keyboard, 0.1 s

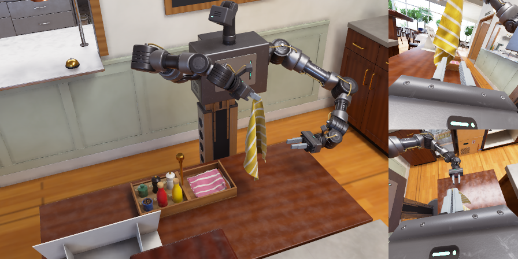R 208 807 1358, 71 64 30, 38 0 -92, 2. L 385 1100 1431, -96 -12 -27, -27 0 96, 31. Base. Camera 1272, -3 57 82, 100 4 0

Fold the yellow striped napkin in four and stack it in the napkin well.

R> a1 w2 q4 z2 L> d1
